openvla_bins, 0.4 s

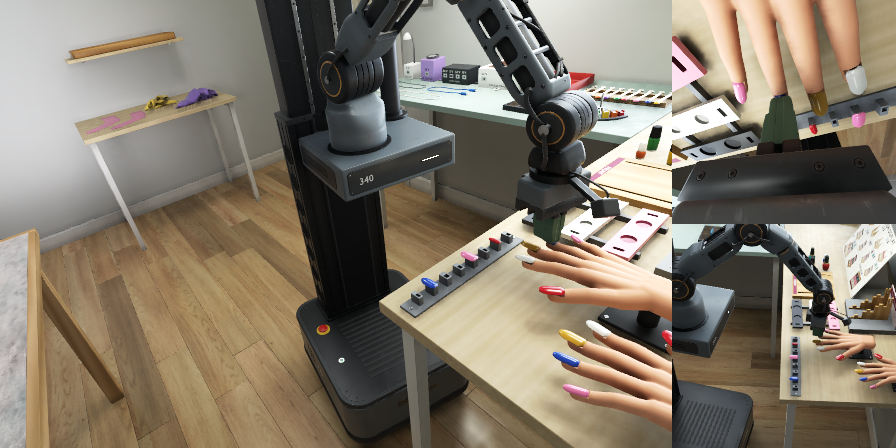R 351 13 658, 16 85 50, -90 33 -27, 0. Base. Camera 1271, -15 -85 -51

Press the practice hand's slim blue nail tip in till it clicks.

114 114 112 126 116 120 0 128 128 128
